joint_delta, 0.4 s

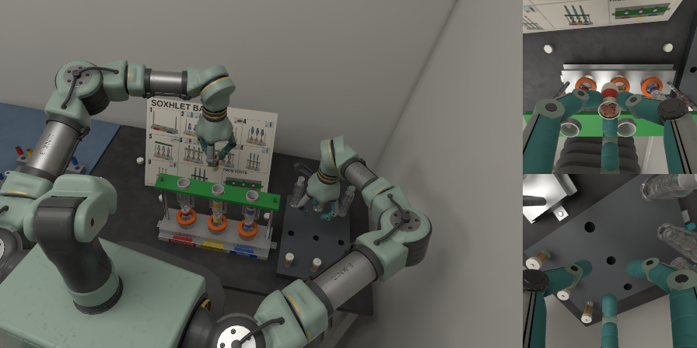R joints 102 42 -110 86 -108 94 -116, 556 -279 150, 0 1 -100, 64 -77 0, 44, tips 0 -30 146, 26 15 146, -26 15 146. L joints 110 14 -99 83 -105 107 -17, 524 29 273, 1 0 -100, 64 -77 1, 19, tips 0 17 146, 16 -9 146, -16 -9 145. Torso joints 343. Base. Camera -136 -253 1008, 66 14 -74, 32 -94 10

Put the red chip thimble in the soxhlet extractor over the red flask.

R499500500498500500499499t500500500i499500500m500500500 L540605546691511538579485t500494497i491505496m509505496 B500500500
